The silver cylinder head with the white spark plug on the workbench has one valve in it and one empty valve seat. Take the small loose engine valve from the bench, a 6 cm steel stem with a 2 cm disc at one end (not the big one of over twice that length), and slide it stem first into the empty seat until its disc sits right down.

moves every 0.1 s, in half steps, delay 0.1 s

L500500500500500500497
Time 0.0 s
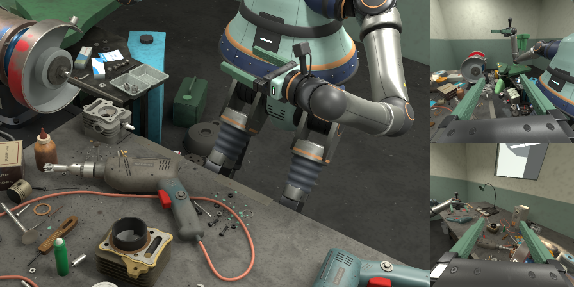C538 R444627599511507401401494489080e446693672 L522661528433506574574491567080e609692524

L492508500498496498500
L477518503497492493496
L462530505496486489500
L452540507493482486496
L442548506491478484500
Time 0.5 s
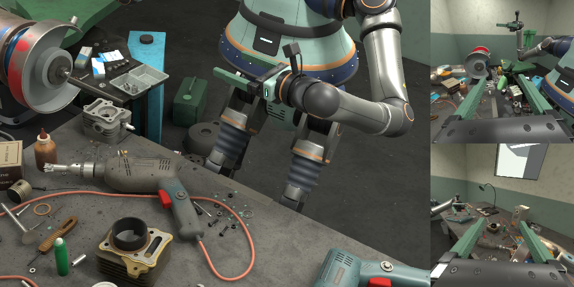C538 R444627599511507401401494489080e446693672 L514667529427514567566489574070e609693525

L433554509491476482497
L429558508490474480500
L431558508490472480497
L429558508490472480500
L431556506490472480497
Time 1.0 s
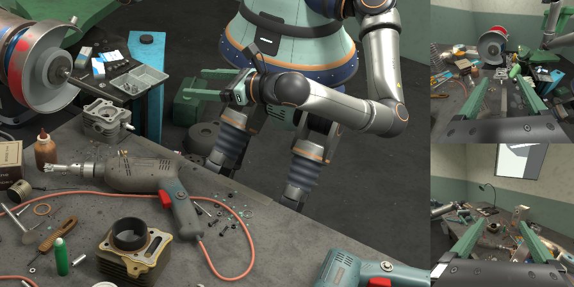C538 R444627599511507401401494489080e446693672 L497681531419532549546485587064e606693525

L431558506488472477500
L431558508490472480496
L431558506490472480500
L431558506490472480497
L433556507490472480500
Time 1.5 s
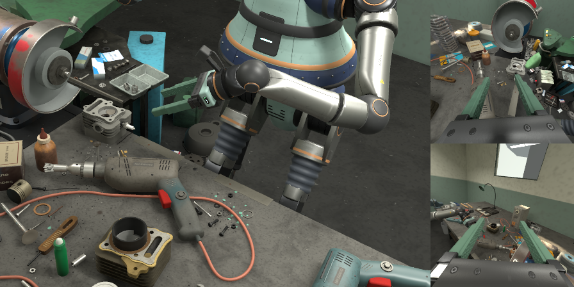C538 R444627598511507401401494489080e446693672 L477697533418551524520487597054e595691524

L433558507488472477497
L436556505488474479500
L438556506490472480497
L444550505491474482500
L454540503491480484496
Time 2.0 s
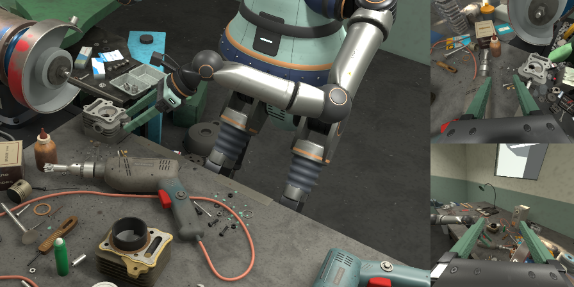C538 R444627598511507401401494489080e446693672 L459712535426568499493494600048e574688530

L465532503493484486500
L475522503496488491500
L485512503497492495500
hold
L500502500
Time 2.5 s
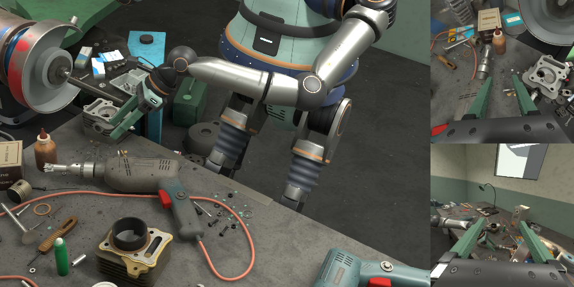C538 R444627599511507401401494489080e446693672 L452719536434574487482500598044e562686537

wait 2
L500500500
L498502500500500500496
L488510498
L478520498500500500492
L472528496
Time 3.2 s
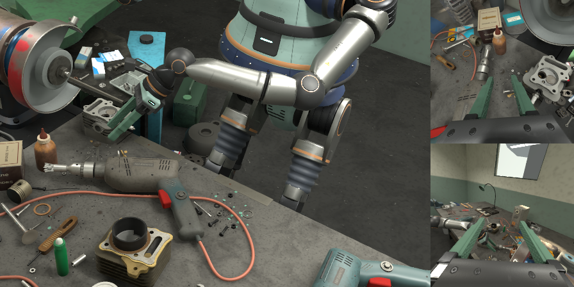C538 R444627599511507401401494489080e446693672 L450721536434574487481500598036e561686537

L473528494500500500496
L475524495
L478520496500500502496
L486514497
L492508498500500500500
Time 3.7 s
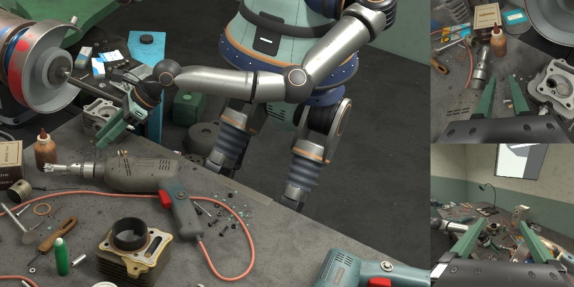C538 R444627599511507401401494489080e446693672 L443728534434574487481500598028e555686543

hold
L498500500
L500500498500500500492
hold
L500500500500500500492
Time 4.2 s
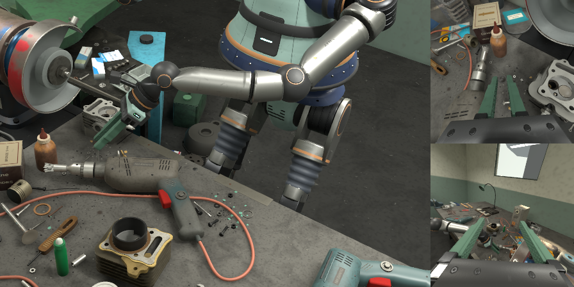C538 R444627599511507401401494489080e446693672 L443728534434574488482500598020e554686544

hold
hold
hold
L500486500500500500491
L500470502
L499452504500502500500
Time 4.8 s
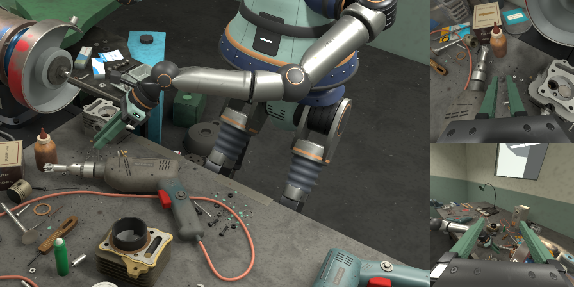C538 R444627598511507401401494489080e446693672 L443727534434574488482500598018e554685544

L501442506500506500500
L499430514500508498500
L500426529500510498500
L499444553498510498500
L502468572498510498500
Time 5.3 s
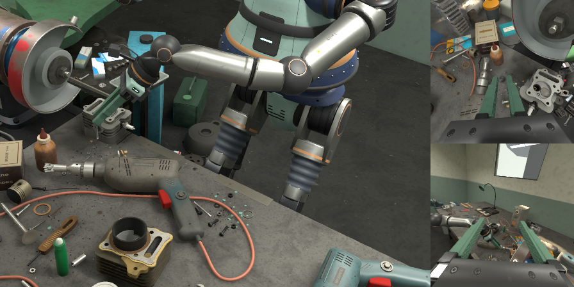C538 R444627598511507401401494489080e446693672 L443710538433574491487500599018e553678541

L501488578500508500500
L500502571500508500500e491514516
L500512559500506498500
L501516545
L502516529500502500500
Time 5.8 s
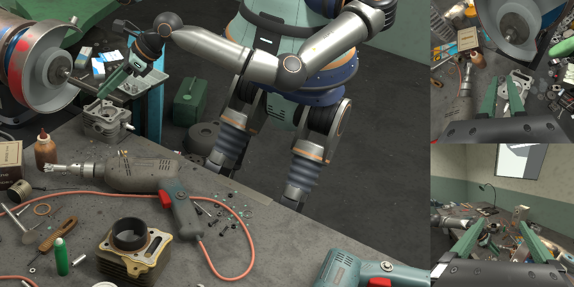C538 R444627599511507401401494489080e446693672 L443707557434575496495501600018e550679544

L501514515
hold
L500502502
hold
hold
L502508500
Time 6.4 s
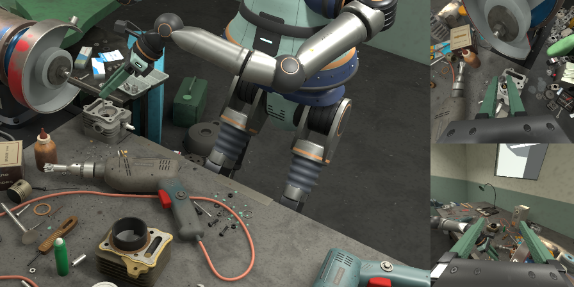C538 R444627599511507401401494489080e446693672 L443710561434575496496501600018e550681545

L504516503
L504522503500500502500
L502522500
L502518500
L502514500
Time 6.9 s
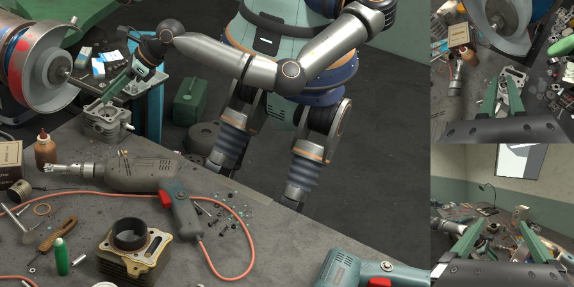C538 R444627599511507401401494489080e446693672 L444714561433574496496501600018e551683545

hold
L500502500
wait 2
L498502500
L498504498
L500504498
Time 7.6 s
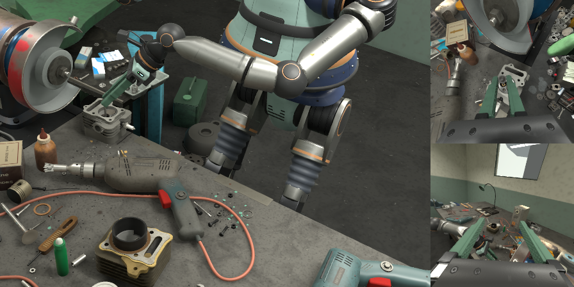C538 R444627599511507401401494489080e446693672 L444716561433574496496501600018e551684546

L500504498
L500504500
L500506500
L500506500
L500506500
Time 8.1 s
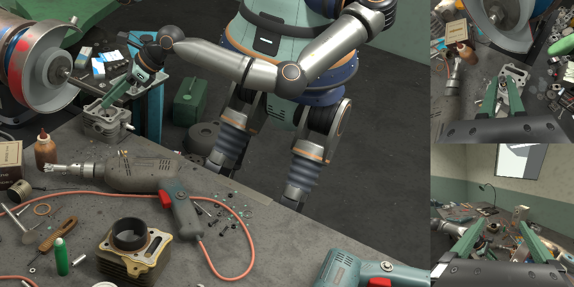C538 R444627599511507401401494489080e446693672 L444717561433574496496501600018e552685546

hold
hold
L500502500
L500498500
L500496500
hold
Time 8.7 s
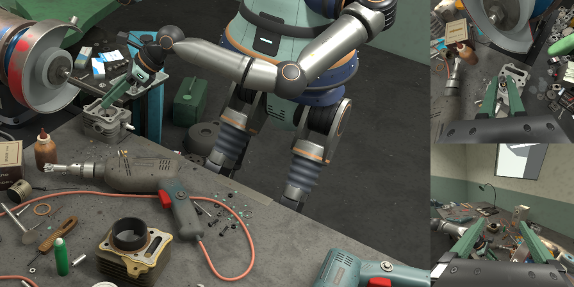C538 R444627598511507401401494489080e446693672 L444717561433574496496501600018e552685546

L500500500
L500504500
L500506500
L500504500
hold
hold
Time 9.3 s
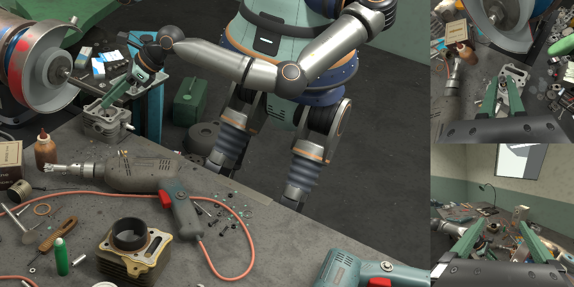C538 R444627599511507401401494489080e446693672 L444717561433574496496501600018e552685546

L500500500
L500498500
L500496500
hold
L500500500
L500504500
L500506500
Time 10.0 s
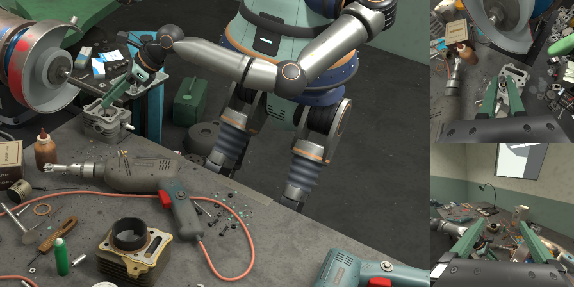C538 R444627599511507401401494489080e446693672 L444717561433574496496501600018e551684546

L500506500
hold
hold
L500500500
L502492500
L500482500
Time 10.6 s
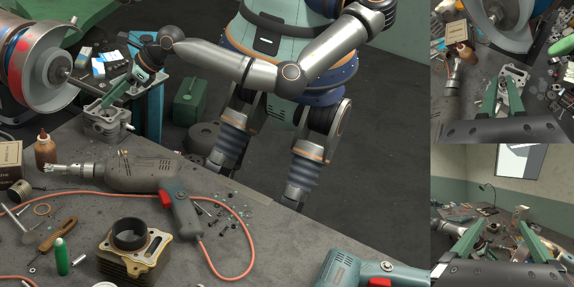C538 R444627599511507401401494489080e446693672 L444717561433574496496501600018e552685546

L500474500
L500472500
L500476500
L500486500
hold
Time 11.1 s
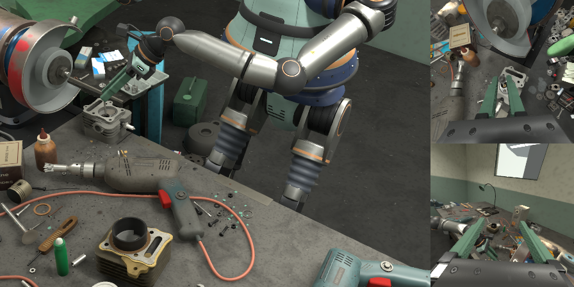C538 R444627599511507401401494489080e446693672 L444711561433574496496501600018e551682545

hold
L500508502500500502500
L502518502502500502500
L502522500
L502520498
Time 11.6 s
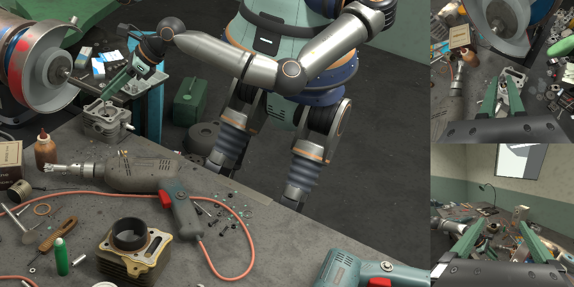C538 R444627599511507401401494489080e446693672 L444713562433574496496501600018e551683545

L500516498
L498510500
L498508500
L498506500
L500506500
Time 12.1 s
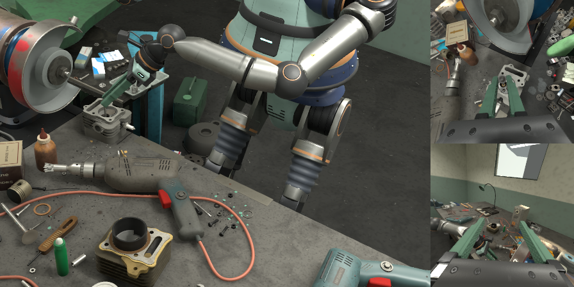C538 R444627599511507401401494489080e446693672 L444716561433574497496500600018e552684545

L500506500
L500504500
L500504500
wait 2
L500500500
L500496500
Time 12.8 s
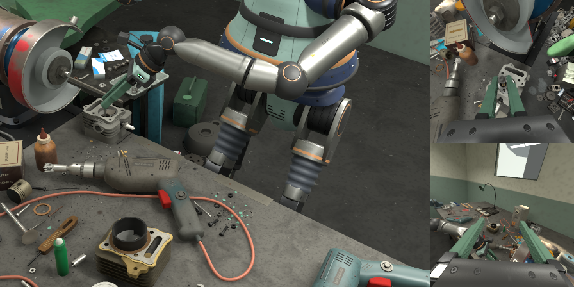C538 R444627599511507401401494489080e446693672 L444717561432573496496501600018e552685545

L500496498
hold
L500500498
L500504500
L500506500
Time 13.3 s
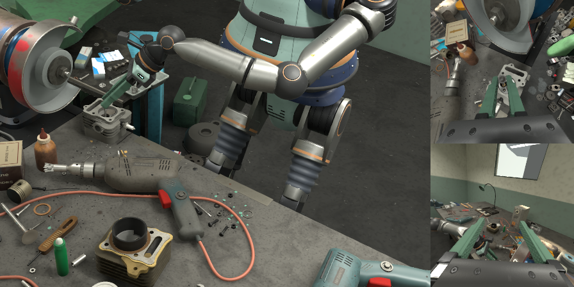C538 R444627599511507401401494489080e446693672 L444717561433574497496500600018e552685545

L500506500
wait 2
L500500500
L500496500
L500494500
L502492500
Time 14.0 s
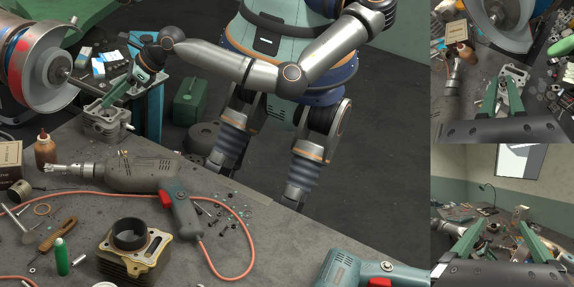C538 R444627599511507401401494489080e446693672 L444717561433574497496501600018e552685545

hold
L500498500
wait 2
L500500500500500502500
L500502502499500504500
L498504500
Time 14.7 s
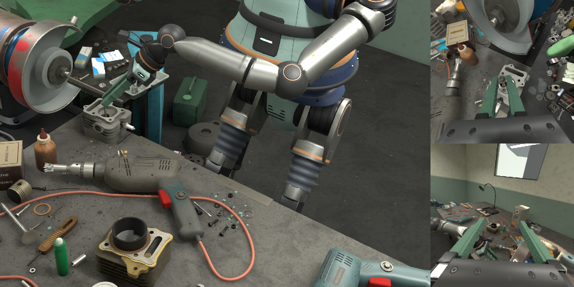C538 R444627599511507401401494489080e446693672 L444716561432573496496501600018e552685545

L498504500
L500504500
L500506500
L500506500
L500506502
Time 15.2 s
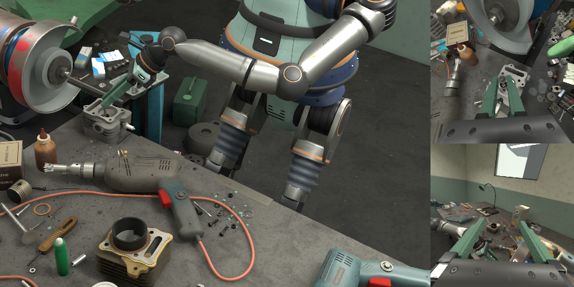C538 R444627599511507401401494489080e446693672 L444717561431573496495501600018e553685545

hold
hold
hold
L500506500
L500512500
L500516500
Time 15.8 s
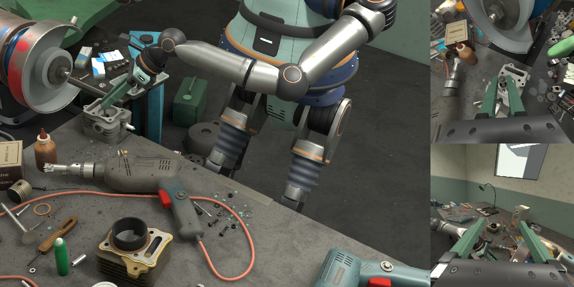C538 R444627599511507401401494489080e446693672 L444718561431573496495501600018e553686545

L500516500
L500514500
L500512500
hold
hold
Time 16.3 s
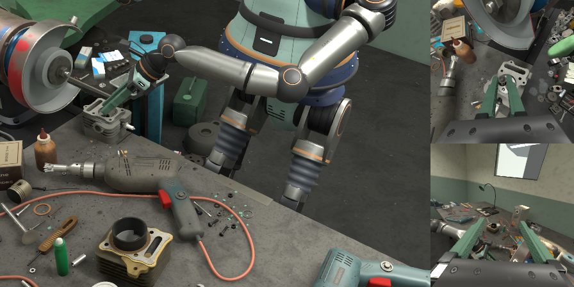C538 R444627599511507401401494489080e446693672 L443722561431573496495501600018e553688546

L500500500
hold
L500500500500500500512
hold
hold
hold
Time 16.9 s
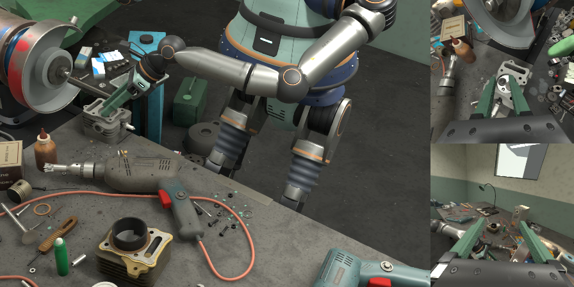C538 R444627599511507401401494489080e446693672 L443723561431573496495501600030e553688546

L502498500500500500506
L510490500
L518480500500500500508
L530468502
L540460502500500500508
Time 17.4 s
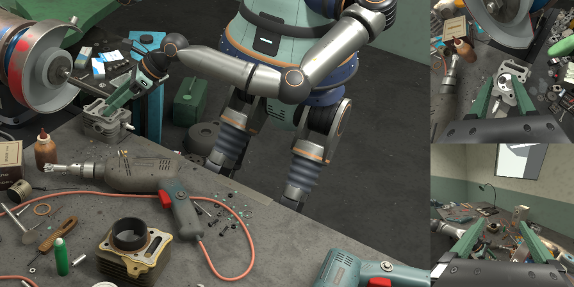C538 R444627599511507401401494489080e446693672 L446720561431573496495501600044e554688544

L546452503
L546448503500500500508
L542454502
L533466500
L516482499e507500495
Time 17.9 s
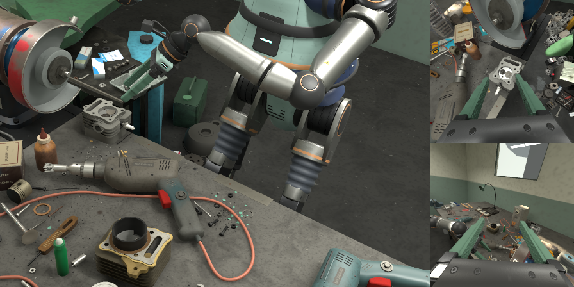C538 R444627599511507401401494489080e446693672 L458708562431572496495501600060e561686537

L504494501
hold
hold
hold
hold
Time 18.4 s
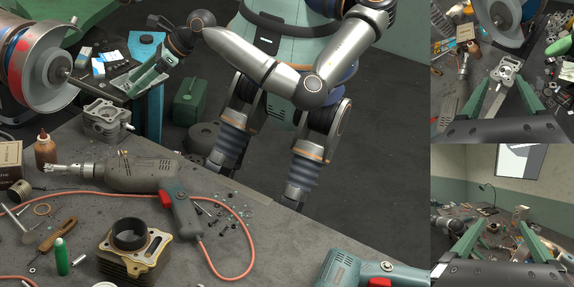C538 R444627599511507401401494489080e446693672 L460705562431572496495501600060e562686536

hold
hold
hold
hold
hold
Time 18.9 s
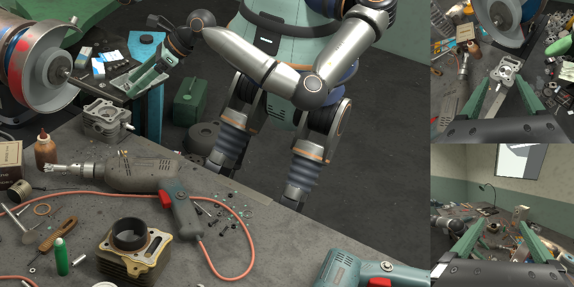C538 R444627599511507401401494489080e446693672 L460705562431572496495501600060e562686536

done
